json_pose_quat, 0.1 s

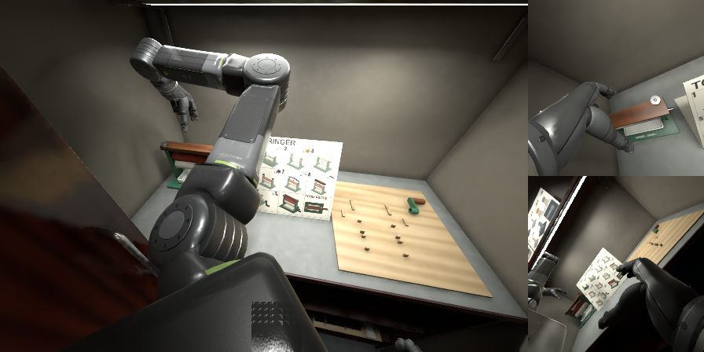R 191 -17 183, -28 96 6, 96 27 4, 96, tips 15 -12 123, 21 106 124, 4 106 125, -13 107 122, -28 104 102. L 55 742 308, -3 -8 -100, -42 -91 8, 96, tips 15 12 123, 24 -106 124, 6 -106 125, -10 -40 66, -21 -39 59. Base. Head 63 41. Camera 17 83 587, 35 67 -66, 89 -45 1
{"right": {"position": [0.191, -0.017, 0.183], "rotation": [0.572, -0.403, -0.556, -0.448], "gripper": 0.096, "thumb": [0.015, -0.012, 0.123], "index": [0.021, 0.106, 0.124], "middle": [0.004, 0.106, 0.125], "ring": [-0.013, 0.107, 0.122], "little": [-0.028, 0.104, 0.102]}, "left": {"position": [0.055, 0.742, 0.308], "rotation": [0.041, 0.976, -0.214, -0.004], "gripper": 0.096, "thumb": [0.015, 0.012, 0.123], "index": [0.024, -0.106, 0.124], "middle": [0.006, -0.106, 0.125], "ring": [-0.010, -0.040, 0.066], "little": [-0.021, -0.039, 0.059]}, "base": [0.000, 0.000, 0.000], "head": [1.100, 0.720]}

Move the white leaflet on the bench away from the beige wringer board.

{"right": {"position": [0.197, -0.020, 0.182], "rotation": [0.574, -0.403, -0.555, -0.448]}, "left": {"position": [0.061, 0.739, 0.309], "rotation": [0.040, 0.976, -0.214, -0.008]}, "base": [0.034, -0.022, -0.036], "head": [1.099, 0.720]}
